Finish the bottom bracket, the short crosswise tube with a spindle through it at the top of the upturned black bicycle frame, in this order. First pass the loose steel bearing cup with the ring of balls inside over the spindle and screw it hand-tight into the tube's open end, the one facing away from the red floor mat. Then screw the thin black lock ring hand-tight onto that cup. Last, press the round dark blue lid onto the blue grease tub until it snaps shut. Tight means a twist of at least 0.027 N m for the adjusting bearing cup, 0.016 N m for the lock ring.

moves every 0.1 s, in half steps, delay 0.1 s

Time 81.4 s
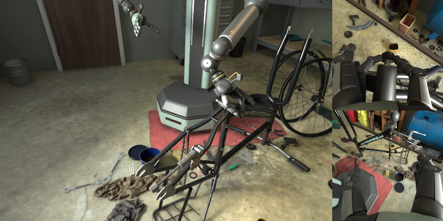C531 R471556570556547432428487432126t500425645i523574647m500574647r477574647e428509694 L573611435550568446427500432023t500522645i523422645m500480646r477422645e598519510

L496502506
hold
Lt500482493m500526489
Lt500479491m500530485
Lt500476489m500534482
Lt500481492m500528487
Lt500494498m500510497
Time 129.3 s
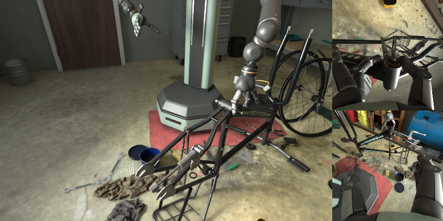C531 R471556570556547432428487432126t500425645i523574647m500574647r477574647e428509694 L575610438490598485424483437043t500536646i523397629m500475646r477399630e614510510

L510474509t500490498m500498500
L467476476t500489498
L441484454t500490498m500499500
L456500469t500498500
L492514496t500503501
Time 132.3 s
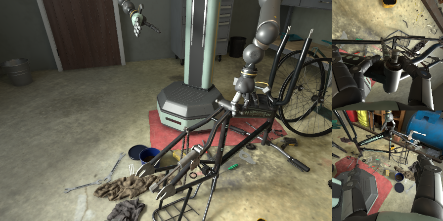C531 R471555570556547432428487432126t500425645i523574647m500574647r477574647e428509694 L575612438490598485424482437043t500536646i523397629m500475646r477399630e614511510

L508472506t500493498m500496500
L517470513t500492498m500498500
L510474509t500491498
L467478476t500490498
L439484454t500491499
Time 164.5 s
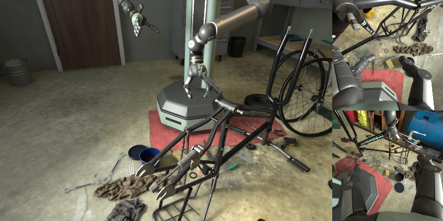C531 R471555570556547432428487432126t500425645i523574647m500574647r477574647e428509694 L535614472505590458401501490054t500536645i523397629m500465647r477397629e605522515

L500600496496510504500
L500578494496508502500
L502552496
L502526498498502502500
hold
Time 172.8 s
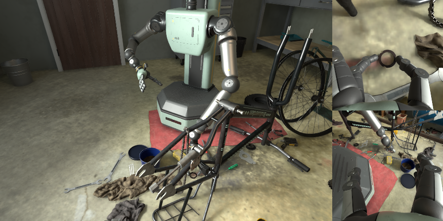C531 R471644570556547432428487432126t500425645i523574647m500574647r477574647e428598693 L536742468498585447400495497038t500527645i523397629m500471647r477397629e588621522

Lt500495500m500505500
Lt500495500m500505500
Lt500495500m500505500
Lt500495500m500505500
L500498500t500499500m500505500
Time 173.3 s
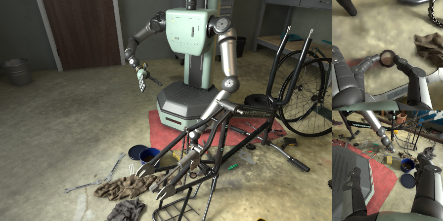C531 R471644570556547432428487432126t500425645i523574647m500574647r477574647e428598693 L536742468497585447400495497028t500521645i523397629m500475647r477397629e588621522

Lm500506500
L500498498m500506499
Lt500496499m500503499
Lt500493498i500502501m500507498r500502502
Lt500490497i500505505m500512496r500506505
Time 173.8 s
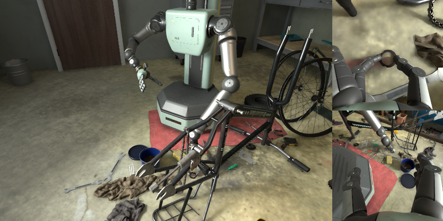C531 R471644570556547432428487432126t500425645i523574647m500574647r477574647e428598693 L536741468497585447400495497027t500522646i523398630m500477647r477398629e588621522

Lt500493498i500506505m500508498
Lt500494498i500506505m500507498r500506505
Lt500493498i500506505m500508498r500506505
L500496500t500492498i500506505m500510497r500506505
L500492500t500491497i500506504m500511496r500507505
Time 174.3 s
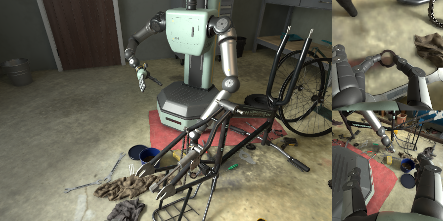C531 R471644570556547432428487432126t500425645i523574647m500574647r477574647e428598693 L536741468498585447400495497026t500521645i523406637m500477647r477403634e589621522

L500486500i500503502m500513496r500507505
L500480500i500503502m500511496
L500472498t500494498i500504502m500509497r500505503
L500468500i500502501m500507498r500503501
L502478500i500500499r500501500
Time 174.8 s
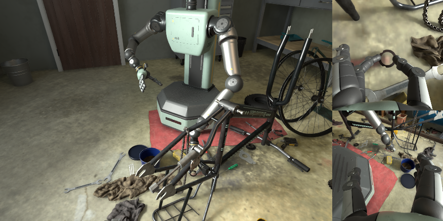C531 R471644570556547432428487432126t500425645i523574647m500574647r477574647e428598693 L536735468497585447400495497026t500521645i523413641m500476647r477412640e593618519

L500492500i500500499r500501500
Lt500495498
hold
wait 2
R500496500 L500496500
R500490500e500492500 L500490500i500499500r500499499e502494504
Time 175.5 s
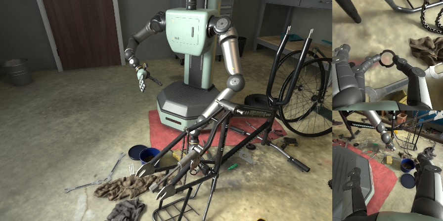C531 R471644570556547432428487432126t500425645i523574647m500574647r477574647e428598693 L536734468497585447400495497027t500521645i523413640m500476647r477413640e594618519

R502482500e502482500 L500482500e500484504
R502474502e502474500 L500472500e498474502
R500466502e500466500 L500464500e500466500
R500456500e498460500 L500456500e502460498
R500448500e496456500 L500450500e506456496
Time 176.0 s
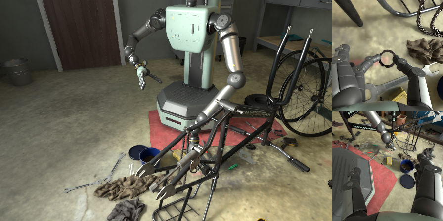C531 R471637570556547432428487432126t500425645i523574647m500574647r477574647e428590694 L536727468497585447400495497027t500521645i523412640m500476647r477412639e595610519

R500450500e498458500 L500452500e506458498
R502458500e500460500 L500458500e502460500
R502460500e500460500 L500460500e498460500
R500460502e500460500 L500460500e500460500
R500462502e502462500 L500462502e500462500
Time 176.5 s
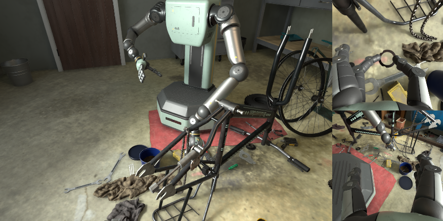C531 R471624570556547432428487432126t500425645i523574647m500574647r477574647e427578694 L536715468497585447400495497027t500521645i523412640m500476647r477412639e596599519

R502464500e502464500 L502464500e498462502
R502460500e500462498 L500458500e498460500
R500458500e500460500 L500458500e500460500
R500460500e500462500 L500462500e498462500
R502462500e502462500 L500462500e498462502
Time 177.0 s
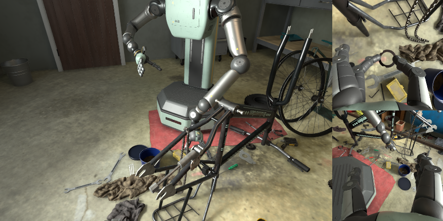C531 R471614570556547432428487432126t500425645i523574647m500574647r477574647e427567694 L536704468497585447400495497027t500521645i523412640m500476647r477412639e595588519

R502460502e500460500 L500458500e500460500
R500458502e500460500 L502458500e500460500
R500458500e500460500 L500458500e500460500
R502460500e500460498 L500460500e498460500
R502458500e500460500 L500458500e500460500
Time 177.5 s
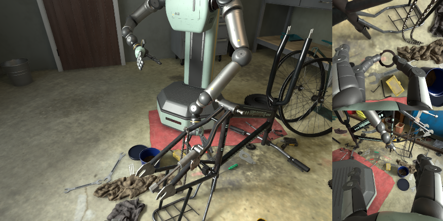C531 R471603570556547432428487432126t500425645i523574647m500574647r477574647e427556694 L536693468497585447400495497027t500521645i523412640m500476647r477412639e595577519

R500462500e502462500 L500462502e498462502
R502458502e500460500 L502460502e500460500
R502458502e500460500 L500458500e500460500
R500458500e500460500 L500458498e500460500
R500460500e500462498 L500460500e498460500
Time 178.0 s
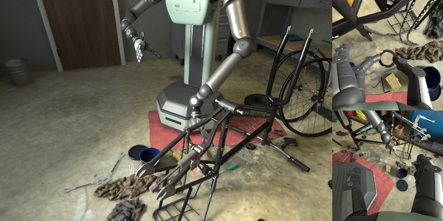C531 R471592570556547432428487432126t500425645i523574647m500574647r477574647e427545694 L536682468497585447400495497027t500521645i523412640m500476647r477412639e596566519

R502460500e500462500 L500460502e500460500
R502462502e502464500 L500462502e498462500
R502462502e502462500 L502462500e498462502
R502468500e502464498 L500466500e494464504
R500474500e502470498 L500474500e492468506
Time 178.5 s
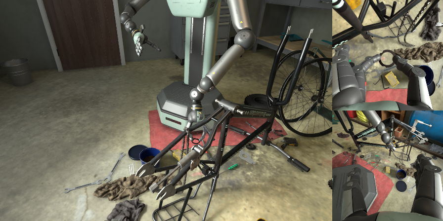C531 R471581570556547432428487432126t500425645i523574647m500574647r477574647e428535694 L536672468497585447400495497027t500521645i523412640m500476647r477412639e595555519

R500484500e502482498 L500484502e494482504
hold
hold
hold
hold
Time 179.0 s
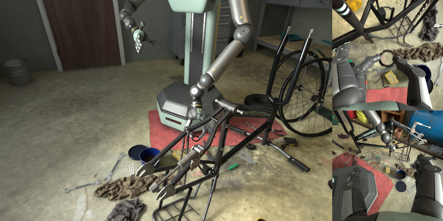C531 R471579570556547432428487432126t500425645i523574647m500574647r477574647e428533693 L536670468497585447400495497027t500521645i523412640m500476647r477412639e594553520

hold
L498472504
L496444508
L497418510502498500500t500494498m500508497
L501400512504496500500t500493498i500502501m500510497r500501501
L505392512504496498500i500504502m500511497r500503502
